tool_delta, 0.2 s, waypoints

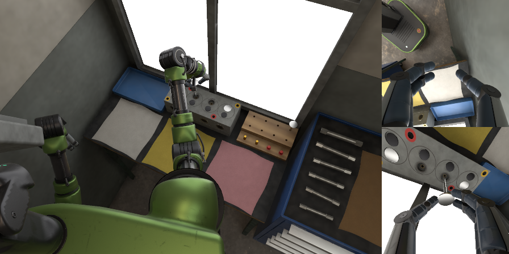R -57 1028 710, -3 98 21, -100 -2 -6, 25, tips 0 -22 145, 12 19 146, -12 21 147. L -561 1034 462, 0 100 0, -69 0 72, 40, tips 0 29 146, 12 -28 147, -12 -28 147. Base. Camera 1247, -6 90 44, 100 7 0

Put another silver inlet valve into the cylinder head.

R502500503499498500486t500512496i500491497m500488496 L500500500500500500499t500500500i500500500m500500500 B500500500
